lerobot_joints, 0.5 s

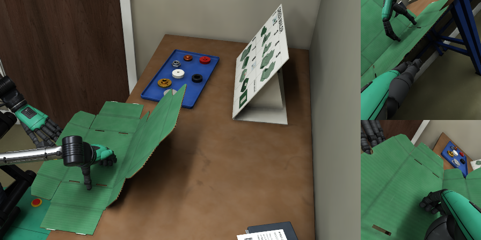R joints 50 21 -47 61 79 -72 -70, 536 -78 796, 0 1 -100, 1 100 1, 82, tips 15 -4 124, 21 94 125, 4 93 124, -12 95 122, -28 96 107. L joints -24 22 -38 128 -22 -56 33, 271 44 749, 7 -2 -100, -96 28 -8, 29, tips 55 -104 74, 27 -144 97, 5 -152 103, -17 -144 99, -39 -121 88. Torso joints 288. Base. Camera 966 -794 1656, -18 75 -64, 97 23 0
{"right_j1.pos": 49.9, "right_j2.pos": 20.9, "right_j3.pos": -46.6, "right_j4.pos": 61.5, "right_j5.pos": 78.6, "right_j6.pos": -72.4, "right_j7.pos": -70.4, "right_grip.pos": 86, "right_thumb_x.pos": 14.6, "right_thumb_y.pos": -3.9, "right_thumb_z.pos": 124.1, "right_index_x.pos": 21.0, "right_index_y.pos": 94.0, "right_index_z.pos": 125.1, "right_middle_x.pos": 4.3, "right_middle_y.pos": 92.7, "right_middle_z.pos": 124.1, "right_ring_x.pos": -12.5, "right_ring_y.pos": 94.7, "right_ring_z.pos": 121.9, "right_little_x.pos": -27.6, "right_little_y.pos": 95.8, "right_little_z.pos": 106.6, "left_j1.pos": -23.8, "left_j2.pos": 22.4, "left_j3.pos": -37.6, "left_j4.pos": 127.6, "left_j5.pos": -22.3, "left_j6.pos": -55.8, "left_j7.pos": 32.7, "left_grip.pos": 30, "left_thumb_x.pos": 55.5, "left_thumb_y.pos": -104.1, "left_thumb_z.pos": 74.3, "left_index_x.pos": 26.8, "left_index_y.pos": -143.7, "left_index_z.pos": 96.7, "left_middle_x.pos": 4.8, "left_middle_y.pos": -152.2, "left_middle_z.pos": 102.7, "left_ring_x.pos": -17.1, "left_ring_y.pos": -143.7, "left_ring_z.pos": 99.0, "left_little_x.pos": -39.3, "left_little_y.pos": -121.0, "left_little_z.pos": 87.8, "t1.pos": 287.6, "forward.pos": 0.0, "left.pos": 0.0, "turn_left.pos": 0.0}

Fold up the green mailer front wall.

{"right_j1.pos": 49.7, "right_j2.pos": 20.4, "right_j3.pos": -47.0, "right_j4.pos": 59.9, "right_j5.pos": 78.2, "right_j6.pos": -72.0, "right_j7.pos": -71.0, "right_grip.pos": 70, "right_thumb_x.pos": 15.5, "right_thumb_y.pos": 1.2, "right_thumb_z.pos": 124.3, "right_index_x.pos": 21.3, "right_index_y.pos": 92.8, "right_index_z.pos": 125.4, "right_middle_x.pos": 3.6, "right_middle_y.pos": 93.5, "right_middle_z.pos": 125.1, "right_ring_x.pos": -12.5, "right_ring_y.pos": 94.5, "right_ring_z.pos": 121.9, "right_little_x.pos": -27.6, "right_little_y.pos": 96.5, "right_little_z.pos": 106.7, "left_j1.pos": -16.2, "left_j2.pos": 20.3, "left_j3.pos": -35.9, "left_j4.pos": 133.1, "left_j5.pos": -14.5, "left_j6.pos": -66.9, "left_j7.pos": 26.4, "left_grip.pos": 30, "left_thumb_x.pos": 55.7, "left_thumb_y.pos": -104.1, "left_thumb_z.pos": 74.2, "left_index_x.pos": 26.8, "left_index_y.pos": -143.4, "left_index_z.pos": 97.4, "left_middle_x.pos": 3.8, "left_middle_y.pos": -151.8, "left_middle_z.pos": 103.0, "left_ring_x.pos": -18.2, "left_ring_y.pos": -146.2, "left_ring_z.pos": 95.5, "left_little_x.pos": -40.2, "left_little_y.pos": -123.0, "left_little_z.pos": 84.9, "t1.pos": 287.0, "forward.pos": 0.0, "left.pos": 0.0, "turn_left.pos": 0.0}
